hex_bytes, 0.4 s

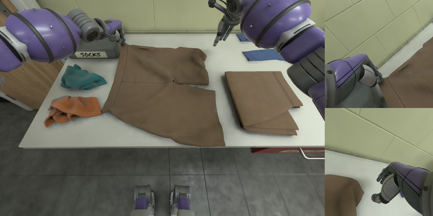R 255 345 564, -8 100 4, 48 0 87, 40, tips 15 19 124, 21 75 125, 4 74 125, -12 75 122. L -189 361 576, 9 94 33, -24 35 -91, 0, tips 12 -48 122, 21 -43 123, 2 -51 127, -13 -47 122. Base. Head 0 60. Camera 1254, 0 87 50, 100 0 0

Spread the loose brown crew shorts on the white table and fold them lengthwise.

9018529A68047F88A1946800800800800800800800800800800800800800800800800800800FFF800800800800800800800800800800800800800800800800800
